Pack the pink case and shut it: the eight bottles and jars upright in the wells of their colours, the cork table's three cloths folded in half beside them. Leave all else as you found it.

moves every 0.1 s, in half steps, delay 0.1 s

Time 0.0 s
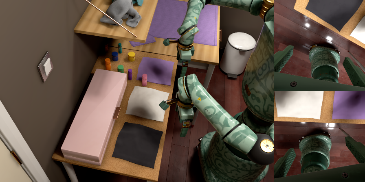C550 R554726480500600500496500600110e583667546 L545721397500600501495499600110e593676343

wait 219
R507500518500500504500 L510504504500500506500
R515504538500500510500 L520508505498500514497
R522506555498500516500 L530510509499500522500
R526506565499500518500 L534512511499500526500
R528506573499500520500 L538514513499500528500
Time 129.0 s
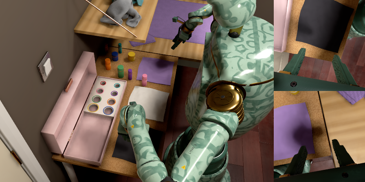C550 R556752553457590509521500598056e637660555 L499736385503599516598500479060e522674309

hold
hold
hold
hold
hold
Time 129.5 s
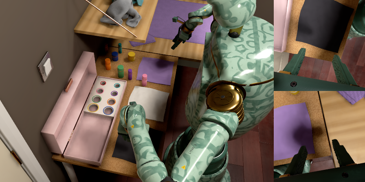C550 R556752553457590509521500598056e637660555 L499736385503599516598500479060e522674309

hold
hold
hold
hold
hold
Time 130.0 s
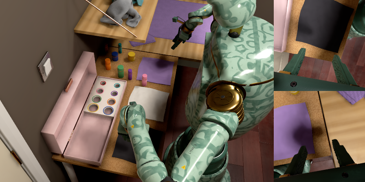C550 R556752553457590509521500598056e637660555 L499736385503599516598500479060e522674309

hold
hold
hold
hold
hold
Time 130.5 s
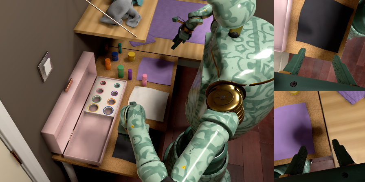C550 R556752553457590509521500598056e637660555 L499736385503599516598500479060e522674309

hold
hold
hold
hold
hold
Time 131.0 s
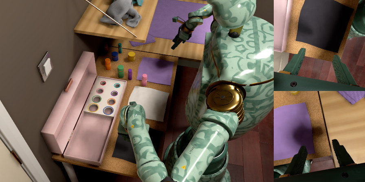C550 R556752553457590509521500598056e637660555 L499736385503599516598500479060e522674309

R499500496496504501500
R498500488490510501500
R496500480482516502500
R494498475474524504500e495494504
R492496469466532504500e495492504
R491494463459540504500e494500502
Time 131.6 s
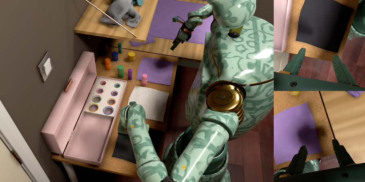C550 R555752550456590503533513594056e636660555 L499736385503599516598500479060e522674309

R487492458453546504500e494502502
R484488455446554502500e493496504
R479484454439560500500e489496505
R475478453435566499500e493496504
R469472455428572497500e493498504
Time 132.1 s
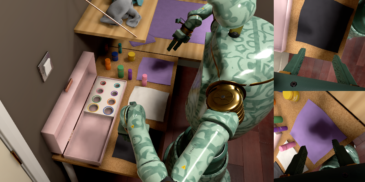C550 R550748537450584481571553547056e634659557 L499736385503599516598500479060e522674309

R467468460423578495500e493498504
R463466468419582490500e491500505
R461464475414586487500e489498505
R457462484410590486500e489498505
R458464494407592483500e491500505
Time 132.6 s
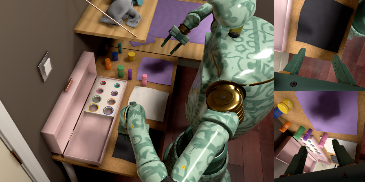C550 R540740529435569468573543446056e632658558 L499736385503599516598500479060e522674309

R460466506404594480500
R463472516403594478500
R465480523402596476500
R472488532402596476500
R482498537402596476500
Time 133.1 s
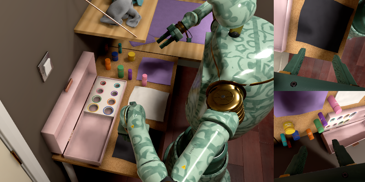C550 R531733532422557475507468406056e629658559 L499736385503599516598500479060e522673309

R491506538404596475500
R499516538408594474500
R507524536413592475500
R515530533419590475500
R521534527423588476500
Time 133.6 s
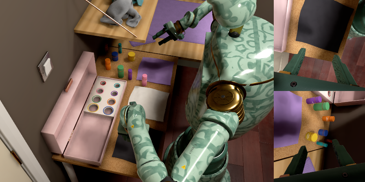C550 R529736542421561495439421489056e628658560 L499736385503599516598500479060e522673309

R527534519430584476500e487494506
R533534511436580476500
R535534506442574476500
R536532501449570478500
R535528498456562478500
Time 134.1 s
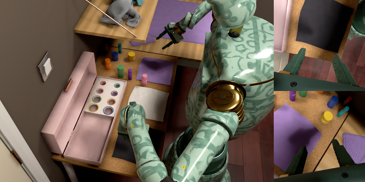C550 R536745547437578506454457577056e625658561 L499736385503599516598500479060e522673309

R531524492462554480500
R529520491467548481500
R527516492474540483500
R523512493479532488500
R517508493487524492500
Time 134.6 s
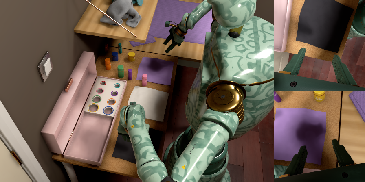C550 R545751546455589504495492600056e624658562 L499736385503599516598500479060e522673309

R511506495492514494500
R505502496495506497500
hold
hold
hold
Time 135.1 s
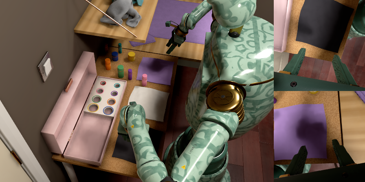C550 R547753544459591503507500600056e623658562 L499736385503599516598500479060e522673309

hold
hold
hold
hold
R499500498
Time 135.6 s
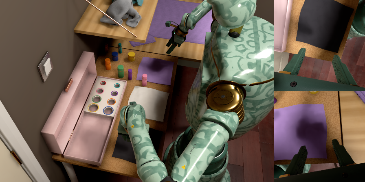C550 R547753544459591503507500600056e623658562 L499736385503599516598500479060e522673309

R490500487
R478502469499500498500
R467502454501502497500
R459502444501502497500
R455502436499502498500
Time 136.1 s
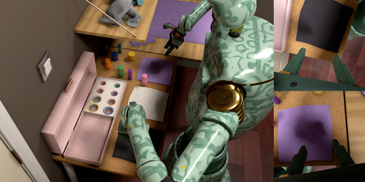C550 R543753539460592503508500600056e618662564 L499736385503599516598500479060e522673309

R452502433499502498500
R451502431499502498500
R451502431499502496500
R451502431
R452504433499502498500
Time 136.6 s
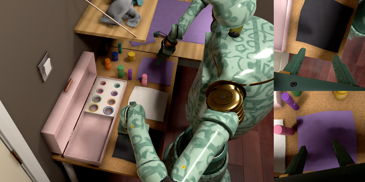C550 R529754519462593504510500600056e590674566 L499736385503599516598500479060e522673309

R453504435499502498500e404532480
R455502436501502497500e406526475
R462500445e420522472
R468502451499502498500
R474502464
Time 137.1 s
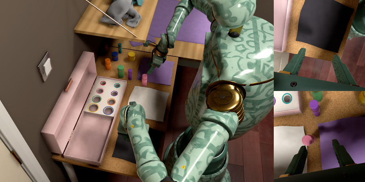C550 R517755503464593505512499599056e568681560 L499736385503599516598500479060e522674309

R479500473
R489500485
hold
R502498499
hold
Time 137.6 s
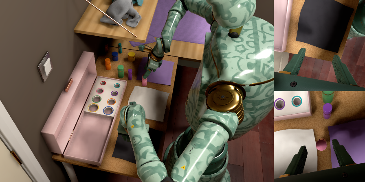C550 R513755498465593505512500599056e563683557 L499736385503599516598500479060e522674309

hold
hold
L500498500
R500498500e499504503 Le499506498
Re497510505 L501496502e497512499
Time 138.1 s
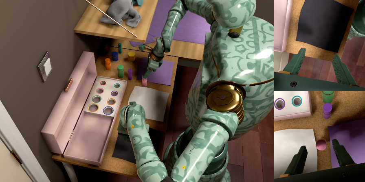C550 R513755498464593505512500599056e563683557 L499736385503599516598500479060e522674309

Re496514508 Le497516497
R501496502e496516508 L500498500e497518497
Re494520508 Le496522495
R500498500e492522509 Le494524495
R500500500e492522509 Le493526498
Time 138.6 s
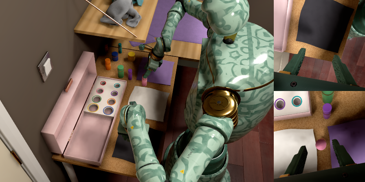C550 R513755498464593505512500599056e562688560 L499736385503599516598501479060e521679308

R500500500e492520507 Le493524498
Re492518507 Le493522498
R500500500e493516504 L500500500e496518499
Re495512504 L500502500e496514499
R500502500
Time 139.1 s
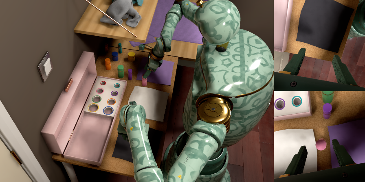C550 R513755498464593504512500599056e560692561 L499736385503599516598501479060e520685307

R502502499
R502500499
hold
hold
hold
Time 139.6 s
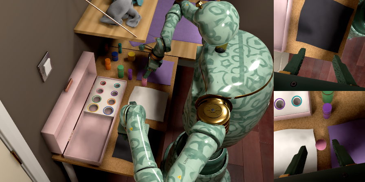C550 R513755498464593505512500599056e560693561 L499736385503599516598500479060e519685307

hold
hold
hold
hold
hold
hold
